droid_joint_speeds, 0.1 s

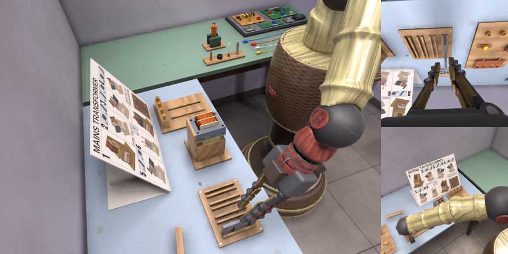R joints -54 6 76 49 -38 36 77, 513 492 123, 47 4 -88, -10 99 -1, 23. Torso joints 249. Base. Camera 669 705 680, -11 -67 -73, -97 22 -6

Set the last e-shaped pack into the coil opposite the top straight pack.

[0.00, 0.00, 0.00, 0.00, 0.00, 0.00, 0.00, 0.82, 0.000, 0.000, 0.000, 0.00]
